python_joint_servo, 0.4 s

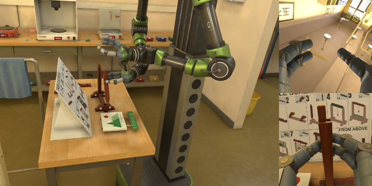R joints -71 -34 103 -101 -38 -152, 349 -56 188, 97 -13 -20, -13 -99 2, 10, tips 0 -13 144, 12 14 145, -12 14 146. L joints -51 -35 128 -91 -53 18, 398 17 411, 77 -59 25, 63 74 -22, 41, tips 0 30 145, 12 -29 146, -12 -29 146. Torso joints 780. Base. Camera 704 1096 721, -39 -81 -45, -91 40 8
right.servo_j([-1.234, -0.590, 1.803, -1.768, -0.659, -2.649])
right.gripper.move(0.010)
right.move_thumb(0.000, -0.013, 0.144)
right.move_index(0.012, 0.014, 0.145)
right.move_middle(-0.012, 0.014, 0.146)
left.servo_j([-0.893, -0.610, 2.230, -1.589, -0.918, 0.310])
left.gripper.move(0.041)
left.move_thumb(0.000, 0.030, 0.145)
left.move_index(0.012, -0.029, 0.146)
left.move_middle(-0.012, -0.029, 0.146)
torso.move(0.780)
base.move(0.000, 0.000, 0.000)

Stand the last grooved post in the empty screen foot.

right.servo_j([-1.262, -0.545, 1.701, -1.885, -0.751, -2.582])
right.gripper.move(0.000)
right.move_thumb(0.000, 0.013, 0.130)
right.move_index(0.012, -0.006, 0.137)
right.move_middle(-0.012, -0.009, 0.135)
left.move_middle(-0.012, -0.029, 0.147)
